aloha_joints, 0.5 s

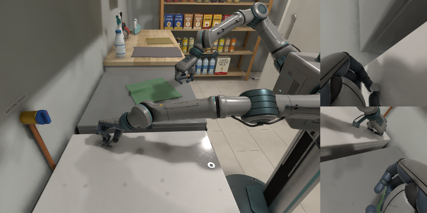R joints 141 26 44 98 -41 -41 20, 570 -20 115, 0 0 -100, 77 64 0, 8, tips 17 29 104, 18 67 105, 7 36 87, -9 32 78, -18 32 70. L joints 99 18 36 30 -46 -22 -33, 844 317 2, 44 51 -74, -81 59 -7, 0, tips 17 -37 104, 19 -55 103, 7 -33 75, -8 -30 68, -17 -31 61. Torso joints 691. Camera 557 735 488, 14 -82 -56, -98 -18 1
[1.721, 0.305, 0.633, 0.519, -0.811, -0.383, -0.582, 0.00, 0.017, -0.037, 0.104, 0.019, -0.055, 0.103, 0.007, -0.033, 0.075, -0.008, -0.030, 0.068, -0.017, -0.031, 0.061, 2.463, 0.462, 0.773, 1.710, -0.721, -0.720, 0.350, 0.08, 0.017, 0.029, 0.104, 0.018, 0.067, 0.105, 0.007, 0.036, 0.087, -0.009, 0.032, 0.078, -0.018, 0.032, 0.070, 0.691]

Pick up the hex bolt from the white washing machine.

[1.849, 0.370, 0.585, 0.751, -1.122, -0.346, -0.255, 0.00, 0.018, -0.041, 0.101, 0.020, -0.049, 0.100, 0.007, -0.032, 0.071, -0.008, -0.029, 0.064, -0.016, -0.031, 0.058, 2.464, 0.463, 0.773, 1.711, -0.721, -0.720, 0.350, 0.08, 0.017, 0.029, 0.104, 0.017, 0.067, 0.105, 0.006, 0.036, 0.087, -0.009, 0.032, 0.078, -0.018, 0.032, 0.071, 0.691]
